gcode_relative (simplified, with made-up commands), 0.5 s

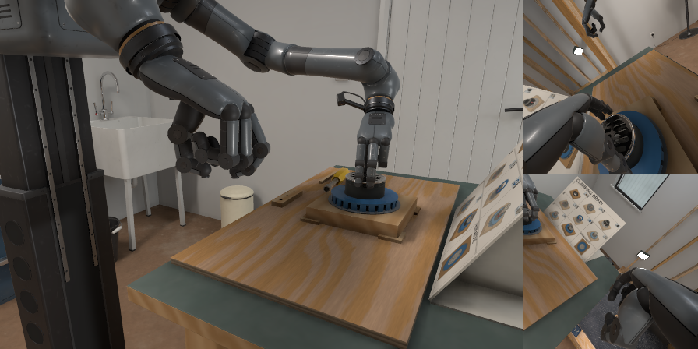R 482 -203 205, 1 0 -100, 99 16 1, 9, tips 17 29 107, 25 64 109, 6 44 75, -13 40 67. L 573 243 107, 0 -1 -100, -14 99 -1, 95, tips 17 9 123, 29 -102 125, 6 -102 125, -13 -41 66. Base. Camera 690 -535 319, -41 87 -27, 91 42 0

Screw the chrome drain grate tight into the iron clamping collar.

T1 G91 G1 X0.0 Y0.0 Z0.0 A0.0 B0.0 C0.0 S8.9
T2 G91 G1 X1.1 Y0.8 Z-1.1 A-0.3 B0.3 C53.0 S94.6
